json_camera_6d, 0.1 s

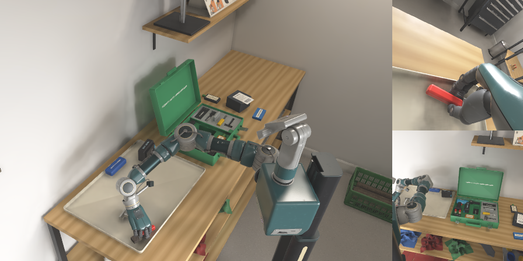R -217 425 1466, -7 78 62, 60 53 -60, 13, tips 15 31 125, 25 58 126, 6 60 126, -10 40 66, -22 39 60. Base. Camera 1284, 7 -78 -62
{"arm": {"position": [-0.217, 0.425, 1.466], "rotation": [0.795, -0.330, 0.508, 0.602, 0.530, -0.597], "gripper": 0.013, "thumb": [0.015, 0.031, 0.125], "index": [0.025, 0.058, 0.126], "middle": [0.006, 0.060, 0.126], "ring": [-0.010, 0.040, 0.066], "little": [-0.022, 0.039, 0.060]}, "base": [0.000, 0.000, 0.000]}

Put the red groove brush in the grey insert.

{"arm": {"position": [-0.217, 0.425, 1.466], "rotation": [0.795, -0.331, 0.509, 0.602, 0.530, -0.597], "gripper": 0.000, "thumb": [0.015, 0.034, 0.124], "index": [0.023, 0.055, 0.125], "middle": [0.006, 0.056, 0.125], "ring": [-0.010, 0.040, 0.066], "little": [-0.021, 0.040, 0.059]}, "base": [0.000, 0.000, 0.000]}
